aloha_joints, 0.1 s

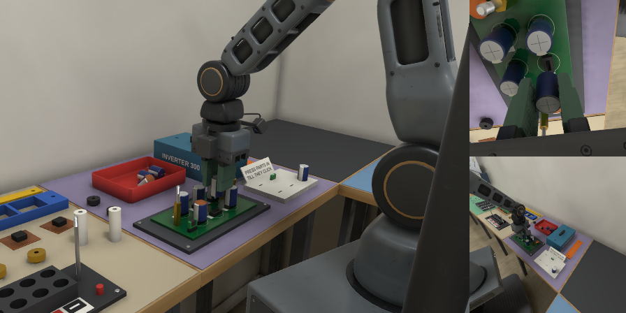R joints -18 9 127 0 44 92, 390 108 83, 0 -1 -100, -96 -28 0, 24. Torso joints 421. Base. Camera -208 537 378, 75 -58 -32, -59 -80 7
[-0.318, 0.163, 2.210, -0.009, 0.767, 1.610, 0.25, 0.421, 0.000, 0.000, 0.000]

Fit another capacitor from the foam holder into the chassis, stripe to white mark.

[-0.322, 0.184, 2.219, -0.003, 0.736, 1.611, 0.00, 0.421, 0.000, 0.000, 0.000]
